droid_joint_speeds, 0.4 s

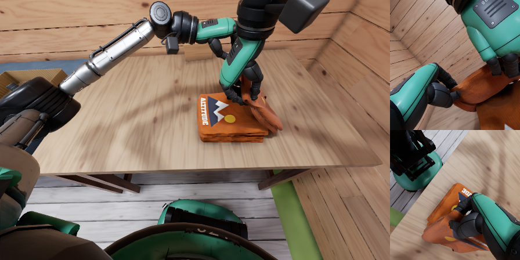R joints 115 29 -87 105 104 -96 -25, 422 -62 990, 12 -59 -80, -17 78 -60, 3, tips 16 41 123, 20 59 126, 4 58 125, -13 53 122, -28 54 109. L joints 78 40 -60 94 119 -43 -46, 563 -20 1006, 14 -59 -80, -17 78 -60, 2, tips 13 -40 123, 16 -57 126, 3 -57 125, -13 -50 122, -28 -51 109. Torso joints 188. Base. Head 11 46. Camera 160 16 1219, 53 14 -84, 20 -98 -4

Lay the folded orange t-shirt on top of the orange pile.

[-0.09, -0.32, -0.12, -0.10, -0.14, 0.05, 0.17, 1.00, 0.000, 0.000, 0.000, 0.000, 0.000, 0.000, 0.000, 0.000, 0.000, 0.000, 0.000, 0.000, 0.000, 0.000, 0.000, -0.40, 0.20, 0.21, 0.10, 0.23, 0.00, -0.42, 1.00, 0.000, 0.000, 0.000, 0.000, 0.000, 0.000, 0.000, 0.000, 0.000, 0.000, 0.000, 0.000, 0.000, 0.000, 0.000, 0.000, 0.000, 0.000, 0.000, 0.00, 0.00]
